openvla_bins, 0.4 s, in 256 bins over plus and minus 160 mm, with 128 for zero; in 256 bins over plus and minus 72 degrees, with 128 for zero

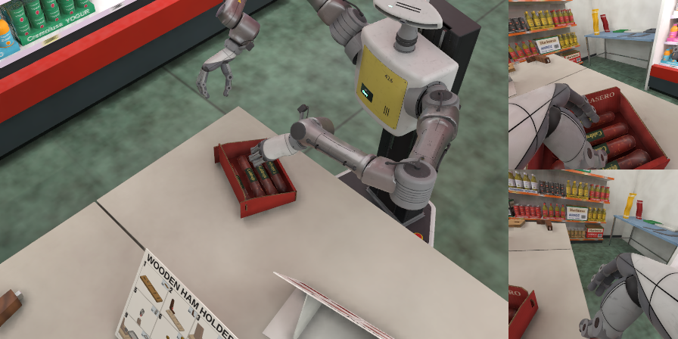R -126 -254 1985, 2 93 36, -98 9 -19, 47, tips 14 20 134, 25 82 135, 6 82 135, -12 83 131. L 35 -50 1876, -20 25 95, 93 -25 26, 45, tips 13 -19 134, 25 -80 135, 6 -80 135, -10 -82 131. Base. Camera 1512, 0 -65 -76

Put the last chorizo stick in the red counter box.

128 128 128 128 128 128 116 128 128 128 128 128 128 128 128 128 128 128 128 193 98 96 128 128 128 115 128 127 128 128 128 128 128 128 128 127 128 128 128 128 128
